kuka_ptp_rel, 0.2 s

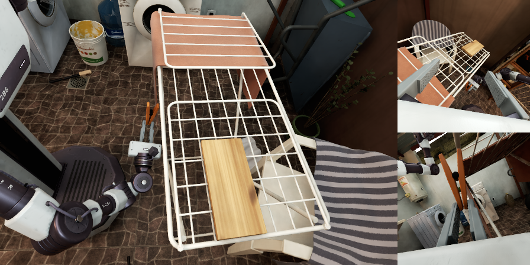R joints 45 25 -107 69 45 52 -96, 446 62 815, 2 96 29, 97 5 -23, 18. L joints 70 66 -14 116 -79 22 -76, 492 246 1207, 53 -73 -43, -77 -63 12, 104. Torso joints 667. Camera 542 -422 1517, 11 53 -84, 99 0 13

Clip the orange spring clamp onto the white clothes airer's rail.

R: PTP_REL {A1 -0.65, A2 -3.02, A3 3.46, A4 -6.42, A5 0.07, A6 4.81, A7 1.16}
R: GRIP(9.3)
L: PTP_REL {A1 0.02, A2 0.03, A3 0.03, A4 0.07, A5 -0.01, A6 0.03, A7 0.06}
